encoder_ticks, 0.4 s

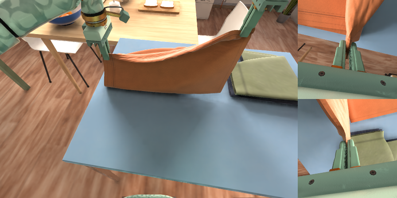R joints 124 42 -97 85 -119 123 -83, 564 -265 261, 1 -2 -100, 99 -14 1, 3. L joints 100 24 -81 72 -136 119 -91, 615 155 140, 1 0 -100, -99 13 -1, 9. Torso joints 231. Base. Head 0 55. Camera 185 0 474, 57 0 -82, 0 -100 0
3462,2532,944,3010,694,3451,1107,3,3182,2324,1131,2862,504,3397,1016,9,231,0,0,2048,2048,2674

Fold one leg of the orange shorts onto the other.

3463,2531,944,3010,694,3452,1107,0,3182,2325,1131,2862,504,3398,1016,7,231,35,-33,2080,2048,2674
